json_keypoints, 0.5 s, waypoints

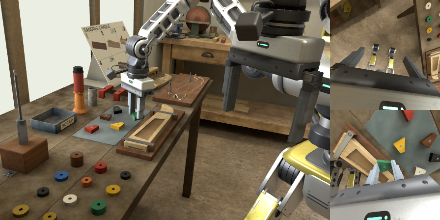R 308 -469 73, 1 0 -100, 10 -99 0, 34. L 401 43 277, 0 0 -100, 0 -100 0, 110. Camera 752 280 439, -55 -74 -37, -82 57 7
{"right": {"points": [306.9, -468.5, 192.7, 304.8, -441.9, 72.7, 310.2, -495.4, 72.8]}, "left": {"points": [401.1, 43.0, 397.5, 400.9, -22.1, 277.5, 400.9, 107.9, 277.4]}}

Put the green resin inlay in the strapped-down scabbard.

{"right": {"points": [235.7, -448.3, 186.0, 229.4, -439.7, 66.0, 241.6, -456.2, 66.0]}, "left": {"points": [401.2, 42.9, 397.3, 401.3, -22.2, 277.3, 401.1, 107.8, 277.3]}}
